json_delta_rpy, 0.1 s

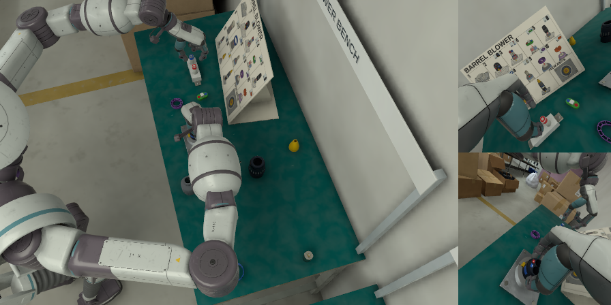R 690 -87 60, 1 0 -100, 30 95 0, 43, tips 22 24 153, 29 88 155, 5 89 154. L 861 140 115, -1 0 -100, -81 58 1, 23, tips 21 -28 153, 22 -88 155, 9 -54 93. Base. Camera 330 -762 1340, 28 36 -89, 78 -63 -2

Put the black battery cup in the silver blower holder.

{"right": {"grip": 0.24}, "left": {"position": {"x": -0.7, "y": -0.4, "z": -0.5}}}
